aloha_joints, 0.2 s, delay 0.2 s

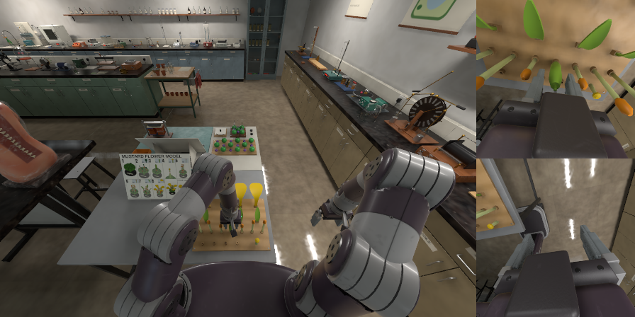R joints 36 9 39 106 0 26 -36, 315 -375 229, 0 0 -100, 0 -100 0, 94. L joints -28 42 30 101 -2 7 30, 359 33 89, 0 0 -100, 1 -100 0, 43. Torso joints 831. Base. Camera 23 -2 898, 71 0 -70, 0 -100 0
[-0.481, 0.728, 0.527, 1.760, -0.029, 0.124, 0.518, 0.46, 0.631, 0.151, 0.677, 1.857, -0.001, 0.457, -0.630, 1.00, 0.831, 0.000, 0.000, 0.000]

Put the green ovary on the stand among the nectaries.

[-0.483, 0.808, 0.548, 1.703, -0.044, 0.079, 0.534, 0.46, 0.631, 0.150, 0.677, 1.858, -0.001, 0.456, -0.630, 1.00, 0.831, 0.000, 0.000, 0.000]
